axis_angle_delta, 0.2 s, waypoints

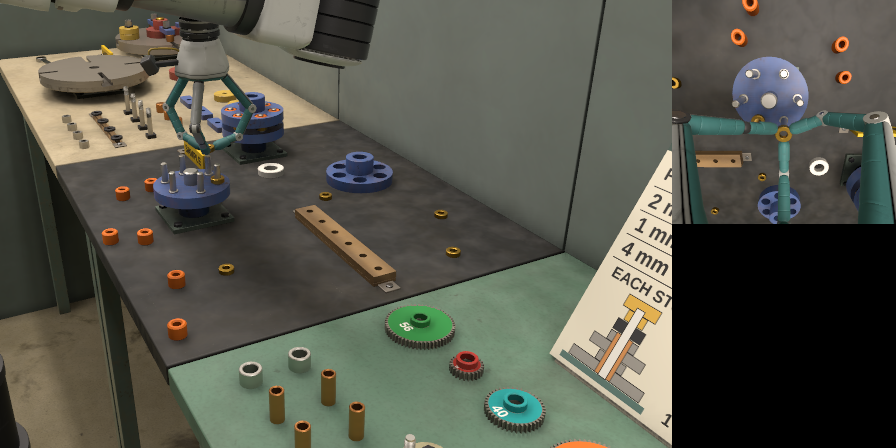R 461 31 78, 0 0 -100, 73 69 0, 18, tips 0 -16 166, 13 7 167, -13 8 166. Base. Camera -199 -910 524, 64 63 -44, 71 -71 1

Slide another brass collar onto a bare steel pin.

position: -0.1 0.1 -0.7; rotation: -0.47 0.80 -0.36 0.1; gripper: 0.3; thumb: 0.0 0.2 -0.1; index: -0.3 -0.2 -0.1; middle: 0.3 -0.2 -0.1
base: 0.0 0.0 0.0
